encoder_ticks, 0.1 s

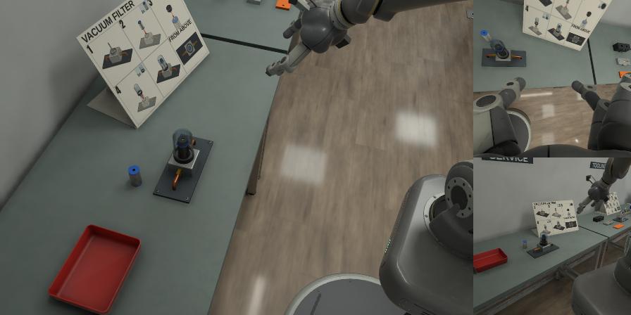R joints 51 -4 21 130 38 23 5, 544 -207 335, 63 -12 -76, 11 -96 24, 90, tips 0 -64 176, 30 125 157, 0 49 178, -30 125 157. Torso joints 825. Camera 277 574 936, 26 -57 -78, -88 -48 5
2626,2004,2283,3531,2485,2310,2107,90,0,-64,176,30,125,157,0,49,178,-30,125,157,825

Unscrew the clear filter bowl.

2615,2053,2342,3490,2258,2315,2340,78,0,-55,176,30,125,157,0,44,178,-30,125,157,825
